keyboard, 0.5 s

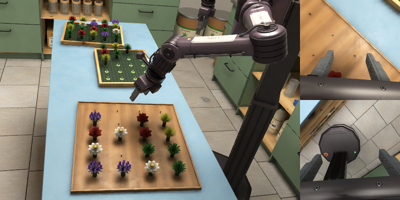R 353 575 1514, 0 100 0, 42 0 91, 110. L 55 673 985, -31 91 29, 69 0 73, 62. Base. Camera 780, 8 57 82, 99 -14 0

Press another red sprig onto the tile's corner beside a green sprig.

L> d38 f16 s77 e2
